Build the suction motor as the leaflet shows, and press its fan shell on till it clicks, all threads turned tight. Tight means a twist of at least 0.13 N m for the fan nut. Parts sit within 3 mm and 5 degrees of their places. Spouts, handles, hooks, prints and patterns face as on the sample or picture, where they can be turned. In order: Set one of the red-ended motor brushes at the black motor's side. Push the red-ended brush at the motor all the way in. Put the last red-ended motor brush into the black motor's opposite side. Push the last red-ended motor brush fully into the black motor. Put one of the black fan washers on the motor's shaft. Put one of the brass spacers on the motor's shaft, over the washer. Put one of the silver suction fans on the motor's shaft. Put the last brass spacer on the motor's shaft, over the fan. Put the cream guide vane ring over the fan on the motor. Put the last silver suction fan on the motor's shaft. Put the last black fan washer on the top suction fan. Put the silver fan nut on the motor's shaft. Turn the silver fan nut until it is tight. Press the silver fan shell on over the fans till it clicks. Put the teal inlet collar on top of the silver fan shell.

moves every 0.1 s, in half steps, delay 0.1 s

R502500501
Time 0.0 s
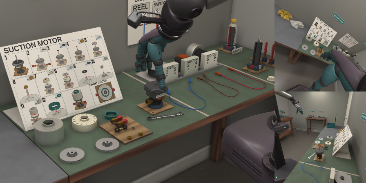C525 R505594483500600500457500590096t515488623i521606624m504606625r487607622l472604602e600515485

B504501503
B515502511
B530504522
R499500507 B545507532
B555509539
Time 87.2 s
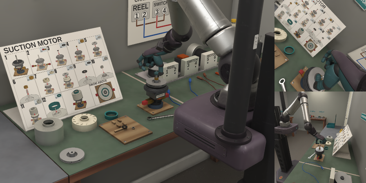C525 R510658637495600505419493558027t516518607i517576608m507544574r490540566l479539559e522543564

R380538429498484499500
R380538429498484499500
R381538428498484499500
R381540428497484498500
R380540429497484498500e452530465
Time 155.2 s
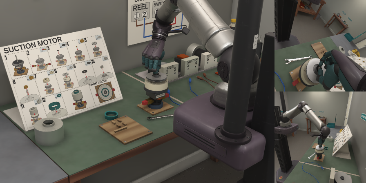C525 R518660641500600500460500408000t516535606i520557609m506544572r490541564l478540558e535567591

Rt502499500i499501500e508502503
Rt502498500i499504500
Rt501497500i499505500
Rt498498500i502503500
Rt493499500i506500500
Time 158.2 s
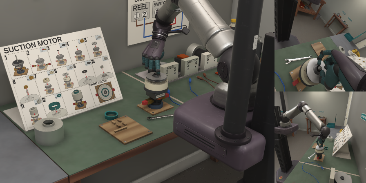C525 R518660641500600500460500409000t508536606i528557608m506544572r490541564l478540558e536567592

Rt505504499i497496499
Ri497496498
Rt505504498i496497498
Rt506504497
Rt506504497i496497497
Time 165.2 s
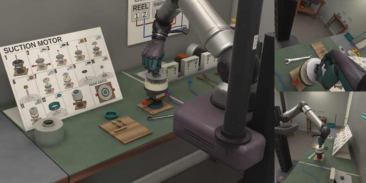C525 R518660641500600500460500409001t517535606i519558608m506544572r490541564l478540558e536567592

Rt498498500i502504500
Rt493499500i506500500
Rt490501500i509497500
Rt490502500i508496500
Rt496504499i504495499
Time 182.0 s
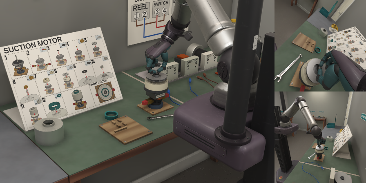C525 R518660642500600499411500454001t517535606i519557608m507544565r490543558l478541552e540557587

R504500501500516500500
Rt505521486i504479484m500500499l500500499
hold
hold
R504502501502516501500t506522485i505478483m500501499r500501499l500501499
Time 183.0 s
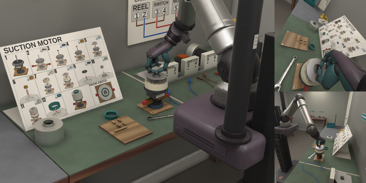C525 R518660642500600499401500483002t518535606i518557608m507546563r490543556l478542551e541552584

R506502499500550500500
R506502499500548500500
R506502499500536500500
hold
hold
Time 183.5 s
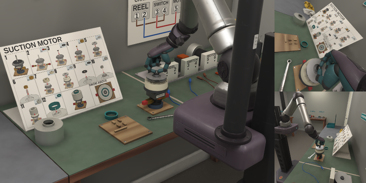C525 R518660642500600499401500513002t518535606i518557608m507546563r490543556l478542551e540547580

hold
hold
R506502499500514500500
R506502499500528500500
R506502499498540499500
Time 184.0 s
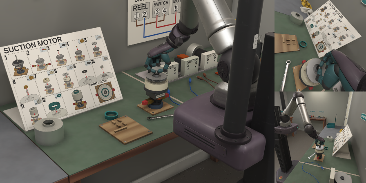C525 R519660642499600499402500518002t518535606i518557608m507546563r490543556l478542551e540546580

R506502499498544499500
R506502499500546500500
R506502499500544500500
R506502499500534500500
hold
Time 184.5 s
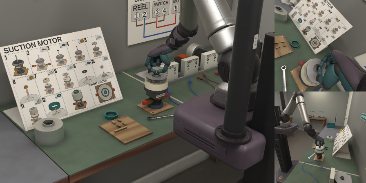C525 R519660642499600499409500542002t517535606i518557608m507546563r490543556l478542551e539543576

hold
hold
hold
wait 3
R506502499500510500500
R506502499500518500500
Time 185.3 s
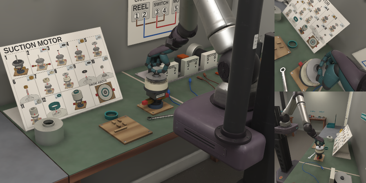C525 R519660642499600499413500550002t517535606i518557608m507546563r490543556l478542551e539542574

R506502499500526500500e503492490
R506502499501526498500
R506502499500520500500
hold
R506502499500506500500
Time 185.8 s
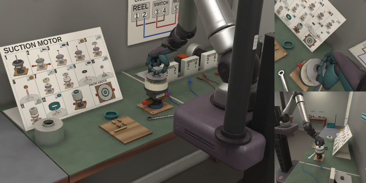C525 R519660642500600499421500561002t517535606i518557608m507546563r490543556l478542551e539540572

hold
hold
hold
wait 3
R503498500500500500500
hold
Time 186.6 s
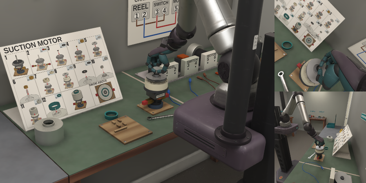C525 R519660642500600499422500563002t517535606i518557608m507546563r490543556l478542551e539540572

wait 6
Rt505516490i504484489
Rt501505498i501495498
Rt500499500i500501500
Rt500496501i500503500
R501500498t500494501i499507500m500500501
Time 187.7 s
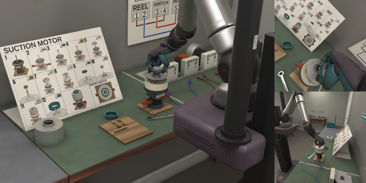C525 R519660642500600499422500562002t517535606i518557609m507546563r490543556l478542551e539540572

Rt500494500i499508499m500499505r500500503l500499501
Ri499505499m500500506r500498506l500499504
Rt501499499m500500506r500496505l501498504
Rm500499505r500498505l501498506
R501498498m500499504r500500503
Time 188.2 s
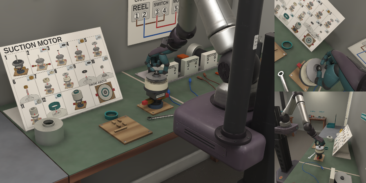C525 R519660642500600499422500563012t517528606i517565608m507545568r490542560l478541553e539540572

Rm500499504r500501503l501499504
Rr500500502
hold
Rr500499501
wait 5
R504500498500494500500
R506502499501490498500
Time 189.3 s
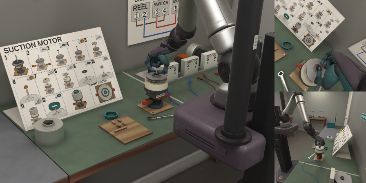C525 R519660642500600499422500562011t518529606i517566608m507544574r490540566l479539559e539540572

R506502499501486498500
R504502498501486498500
hold
R502500497500494500500
hold
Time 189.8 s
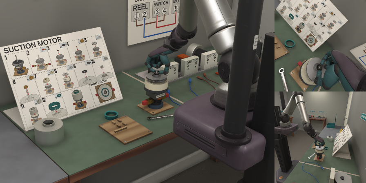C525 R519660642501600500417501556011t518529606i517566608m507544574r490540566l479539559e539541573

Rt500505500i501495500
hold
Ri501495500
Ri500495500
Ri500495500
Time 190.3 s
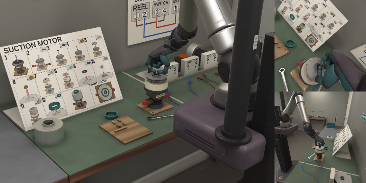C525 R519660642500600500417501555003t518534606i518560608m507544574r490540566l479539559e539541573

Rt500501501i500501500
Rt500503500i500501499
Rt500503500
Rt500503500
Rt500503500
Rt500502498i501496498
Rt501510493i502488494m500500497r500501498l500501498
Rt503518487i504481488r500500497
Rt503520486i505479486m500500497r500500497l501500497
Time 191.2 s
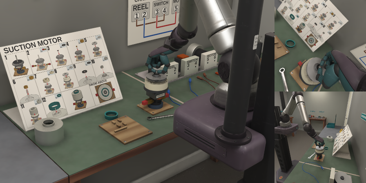C525 R519660642500600500417501555000t518537606i518560607m507544573r490540565l479539558e539541573

Rt503521486m500500497r500500497l501500498
Rm500500497r500500497l501500498
Rt503518489i504482489m500500497r500500497l500500498
Rt502513492i503486492m500500497r500500497l500500498
Rt501509494i502490494m500500497l500500498
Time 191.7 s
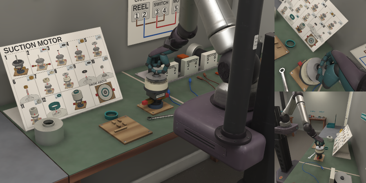C525 R519660642500600500417501555000t518537606i518560608m507544568r490540560l479539555e539541573

Rm500500497r500501497l500501498
Rm500500497l500501498
hold
R501498498502504501500t501509495m500501498r499501499l500501499
R501498498502506501500
R501498498500510500500
R501498498500510500500r500501499l500501499
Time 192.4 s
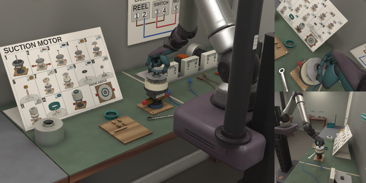C525 R519660642500600500417500556000t518537606i518560608m507544563r490541557l479541552e539541573

R503498500500512500500
R503498500500512500500
R503498500500512500500
R503500500500512500500
R503500500500512500500
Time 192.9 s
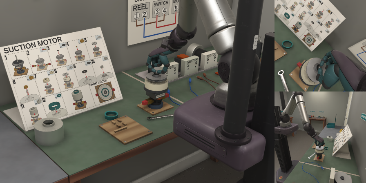C525 R519660642500600500422500563000t517537606i518559608m507545563r490542556l478542551e539540572

R502500497500512500500t502511494i502489494r500501500
R502500497500512500500t503513492i503487492
R502500497500512500500t503515491i503485491
R502500497500512500500t503517489i503483489
R501500496500512500500t502519488i501481487
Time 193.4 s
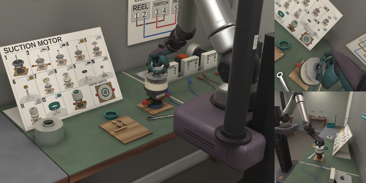C525 R520660642500600500427500569000t518537606i521559608m507545563r490543556l478542551e538539571

R501500498500512500500t504521486i503479485
R503500500500512500500
R503500500500512500500
R503500500500512500500
R503500500500512500500
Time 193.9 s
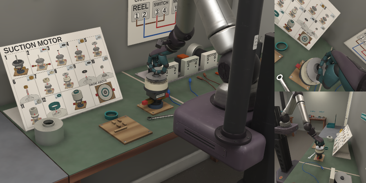C525 R519660642500600500433500574000t516537606i518560608m507545563r490543556l478542551e538539570

R503500500500514500500
R503500500500514500500
R503500500500512500500
hold
R503500500500506500500
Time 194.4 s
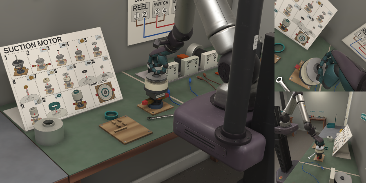C525 R519660642500600499439501579000t516537606i518560608m507545563r490543556l478542551e537538569

hold
hold
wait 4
Rt503512493i502488493
Rt499500500i500499500
Rt500498500i500502500
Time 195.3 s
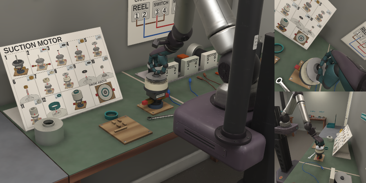C525 R519660642500600499441501580000t516537606i518560608m507545563r490543556l478542551e537538569

Rt500495501i500504500
Rt500492501i499506500m500499503r500499502l500499501
Rt501494501m500499507r500500504l501497503
Rt501497500m500498507r500499504l500499504
Rt501499499i500500499m499500506r500498506l500499503
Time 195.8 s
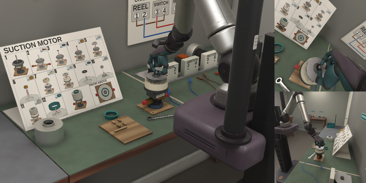C525 R520660642500600499441501581010t516530607i517565608m507544566r490542558l478541552e537538569

Ri500499500m499500505r500498505l500499506
Rr500499504
hold
Rr500500502
hold
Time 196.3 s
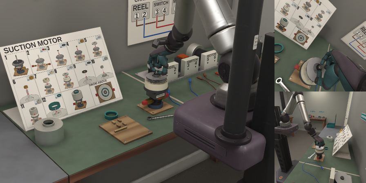C525 R520660642500600499441501581010t517529606i517565608m506543573r490540565l478539559e537538569

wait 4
R501498498500490500500
R500498497500478500500
R498498499502466501500
R498498499502458501500
R498498499502458501500
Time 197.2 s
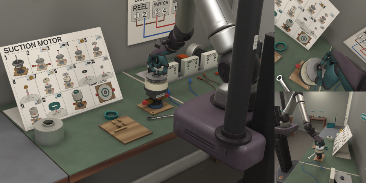C525 R519660642500600500432500573010t517529606i517565608m506543573r490540566l478539559e537538570

R500498497500464500500
hold
R501498498500488500500
hold
Rt501505501i501495500
